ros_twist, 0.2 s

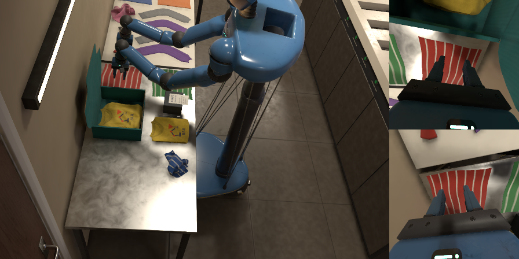R 697 -190 137, 8 2 -100, -97 -24 -8, 45. L 644 23 138, 9 3 -100, 97 24 9, 45. Base. Camera 53 1448 1653, 4 -62 -79, -96 -23 13

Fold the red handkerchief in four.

right_twist: {linear: {x: -0.002, y: 0.000, z: -0.091}, angular: {x: 0.00, y: 0.00, z: 0.00}}
right_gripper: {position: 0.045}
left_twist: {linear: {x: -0.001, y: 0.000, z: -0.091}, angular: {x: 0.00, y: 0.00, z: 0.00}}
left_gripper: {position: 0.045}
cmd_vel: {linear: {x: 0.000, y: 0.000}, angular: {z: 0.00}}
